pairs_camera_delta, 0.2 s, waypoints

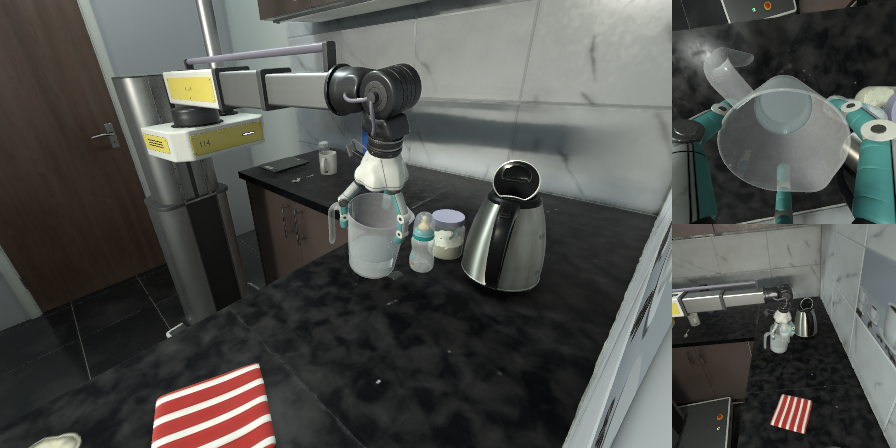R 81 -8 634, -1 78 63, 100 -5 7, 109, tips 0 -63 147, 54 31 147, -55 31 147. Camera 462, -6 -89 -45

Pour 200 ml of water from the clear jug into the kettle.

position x=-3 y=-24 z=+31 rotation rx=+5.8 ry=+5.1 rz=+4.7 grip=-15 thumb thumb_x=+0 thumb_y=+23 thumb_z=+0 index index_x=-34 index_y=-19 index_z=-5 middle middle_x=+35 middle_y=-19 middle_z=-4
